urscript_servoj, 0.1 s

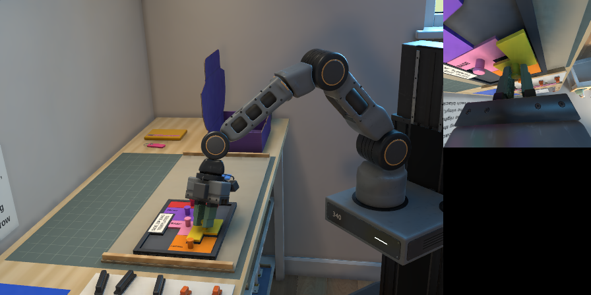R joints 10 32 91 27 41 -60, 621 -41 874, 36 23 -90, -54 84 0, 16. Torso joints 387. Base. Camera 1067 900 1451, -45 -82 -35, -87 49 -6
servoj([0.1710, 0.5652, 1.5816, 0.4647, 0.7112, -1.0548])
rq_move(213)
set_torso([0.387])
set_base([0.000, 0.000, 0.0000])

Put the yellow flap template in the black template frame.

servoj([0.1708, 0.5695, 1.5846, 0.4681, 0.7043, -1.0587])
rq_move(255)
set_base([0.000, 0.000, -0.0001])
